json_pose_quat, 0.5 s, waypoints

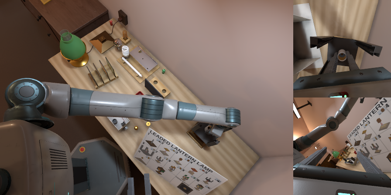R 366 -85 1033, 13 99 5, 51 -3 -86, 128. L 790 69 933, 0 0 -100, 69 72 0, 34. Base. Camera 382 -32 1927, 10 33 -94, 98 -22 3
{"right": {"position": [0.366, -0.085, 1.033], "rotation": [0.683, -0.677, -0.138, -0.237], "gripper": 0.128}, "left": {"position": [0.790, 0.069, 0.933], "rotation": [0.000, 0.373, 0.928, -0.001], "gripper": 0.034}, "base": [0.000, 0.000, 0.000]}

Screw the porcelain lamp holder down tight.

{"right": {"rotation": [0.682, -0.677, -0.138, -0.237]}, "left": {"position": [0.789, 0.070, 0.932], "rotation": [-0.001, 0.593, 0.806, -0.001], "gripper": 0.029}}
